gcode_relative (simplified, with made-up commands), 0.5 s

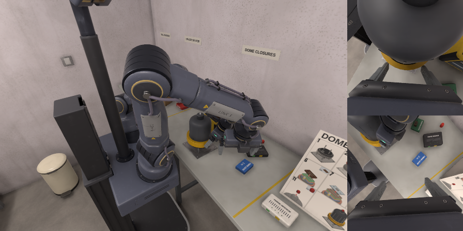R 327 -347 1066, 18 25 -95, 81 -59 0, 106. L 395 -140 940, -15 42 -90, 94 34 0, 89. Base. Camera -90 -643 1548, 40 74 -54, 86 -51 -7

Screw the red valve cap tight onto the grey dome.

T1 G91 G1 X-0.3 Y0.3 Z0.2
T2 G91 G1 X-45.1 Y5.4 Z0.4 A-0.3 B-0.2 C-43.5 S85.1
